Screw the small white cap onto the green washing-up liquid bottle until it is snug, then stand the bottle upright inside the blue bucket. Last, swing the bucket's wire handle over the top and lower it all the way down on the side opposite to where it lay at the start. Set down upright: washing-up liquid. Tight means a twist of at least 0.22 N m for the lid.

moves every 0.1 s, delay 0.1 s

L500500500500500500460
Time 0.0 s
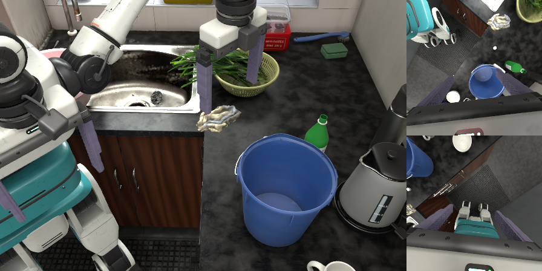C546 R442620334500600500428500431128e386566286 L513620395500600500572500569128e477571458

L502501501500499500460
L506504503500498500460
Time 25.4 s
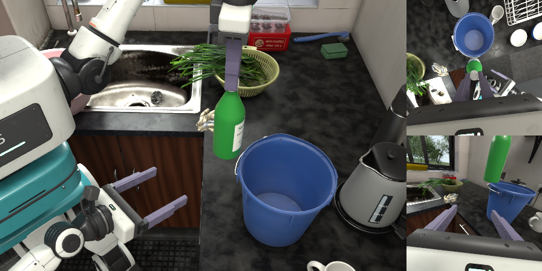C546 R479676378569526567569500428104e384656274 L519608389499600500488500401025e478564447

L548500484499493499500e514493464
L540501487499495498500
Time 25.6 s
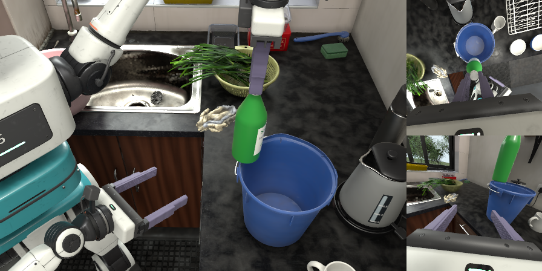C546 R479676378569526567569500428104e384656274 L527608386499600500492500400025e480563443

L529500491500497498500
L518499495500498499500
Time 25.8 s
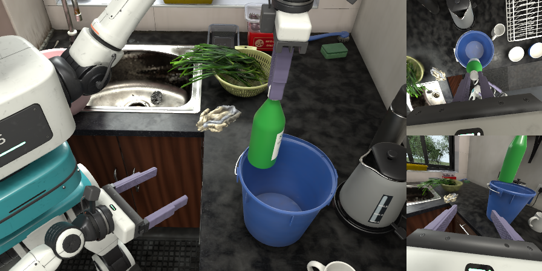C546 R479676378569526567569500428104e384656274 L537609383500600500495500400025e484562433

L508499498
hold
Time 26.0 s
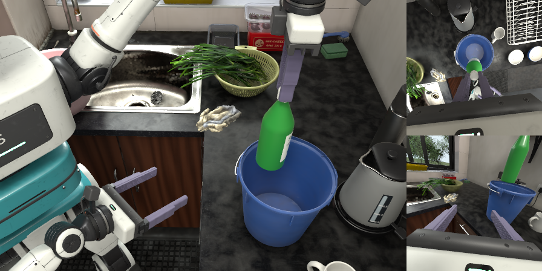C546 R479676377569526567569500428104e384656274 L539609383500600500496500400025e485562431

L500498501
hold
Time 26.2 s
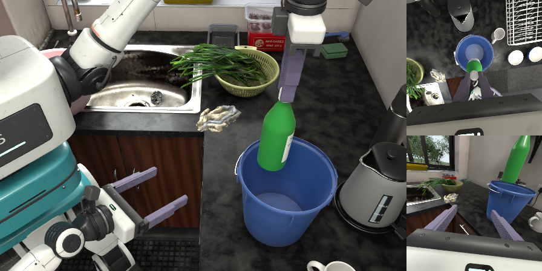C546 R479676378569526567569500428104e384656274 L539609383500600500496500400025e485562431

hold
L502504500
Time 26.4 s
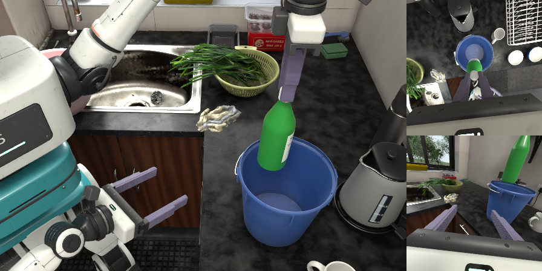C546 R479676378569526567569500428104e384656274 L539609383500600500496500400025e485562432

L504512499
L508523497
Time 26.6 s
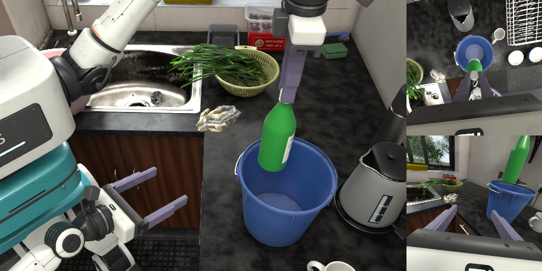C546 R479676378569526567569500428104e384656274 L539610383500600500496500400025e486563432

L511532496
L513541496
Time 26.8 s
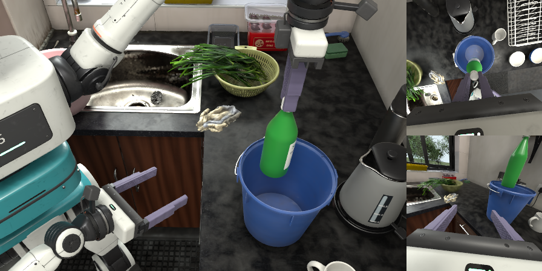C546 R479676378569526567569500428104e384656274 L542619382500600500496500400025e488566432

L513547496e511513501
L512549497e511513501
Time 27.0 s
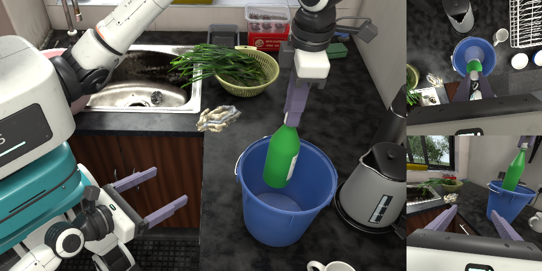C546 R479676378569526567569500428104e384656274 L545629381500600500496500400025e491569432

L510548497e511514501
L507546498
